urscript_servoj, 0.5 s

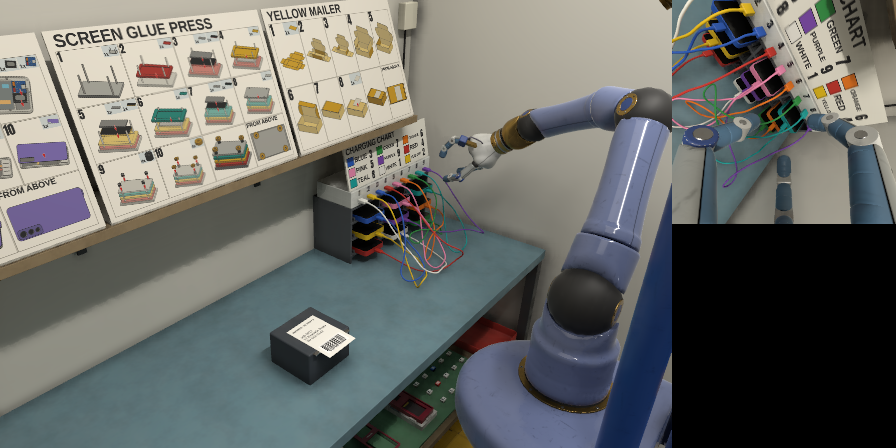R joints 91 37 53 94 25 29 -13, 538 -392 241, 80 0 -61, 31 -86 40, 61, tips 0 -39 147, 33 19 147, -33 19 147. Torso joints 461. Base. Camera -129 835 759, 59 -67 -45, -75 -66 0
servoj([1.5968, 0.6424, 0.9245, 1.6339, 0.4305, 0.5105, -0.2199])
rq_move(145)
set_thumb([0.000, -0.039, 0.147])
set_index([0.033, 0.019, 0.147])
set_middle([-0.033, 0.019, 0.147])
set_torso([0.461])
set_base([0.000, 0.000, 0.0000])

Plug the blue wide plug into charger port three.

servoj([1.6939, 0.5527, 0.9999, 1.7734, 0.4849, 0.4861, -0.2453])
rq_move(121)
set_thumb([0.000, -0.045, 0.147])
set_index([0.039, 0.023, 0.147])
set_middle([-0.040, 0.023, 0.147])
set_base([0.000, 0.000, -0.0001])
